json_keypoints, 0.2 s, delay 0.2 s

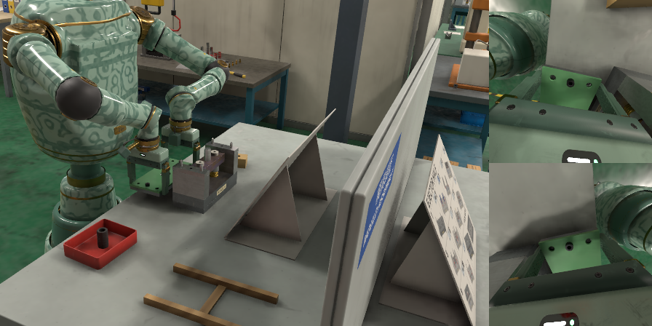R 327 -114 41, 1 0 -100, -100 1 -1, 100. L 329 64 43, 0 0 -100, 100 -1 0, 100. Base. Camera 1040 -1167 687, -34 85 -41, 92 39 5
{"right": {"points": [326.4, -113.8, 161.4, 387.1, -114.1, 41.8, 267.1, -113.3, 41.1]}, "left": {"points": [329.0, 64.3, 162.7, 388.6, 63.5, 42.5, 268.7, 64.2, 42.9]}, "base": [0.0, 0.0, 0.000]}

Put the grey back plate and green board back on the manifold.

{"right": {"points": [326.4, -113.4, 207.2, 377.4, -113.7, 87.6, 277.4, -113.0, 86.8]}, "left": {"points": [329.3, 64.6, 208.4, 379.1, 63.9, 88.3, 279.1, 64.4, 88.4]}, "base": [0.1, 0.2, 0.000]}
